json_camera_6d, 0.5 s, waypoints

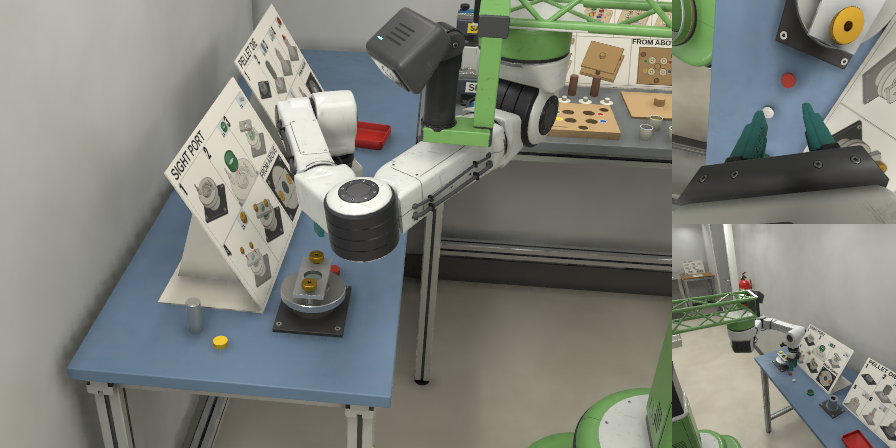R -4 1 1527, -1 85 53, -92 21 -34, 48. Base. Camera 886, 0 -85 -52
{"arm": {"position": [-0.004, 0.001, 1.527], "rotation": [0.399, 0.487, -0.777, -0.917, 0.206, -0.342], "gripper": 0.048}, "base": [0.000, 0.000, 0.000]}

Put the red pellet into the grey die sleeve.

{"arm": {"position": [-0.004, 0.047, 1.518], "rotation": [0.376, 0.483, -0.791, -0.927, 0.196, -0.321], "gripper": 0.048}, "base": [0.000, 0.000, 0.000]}
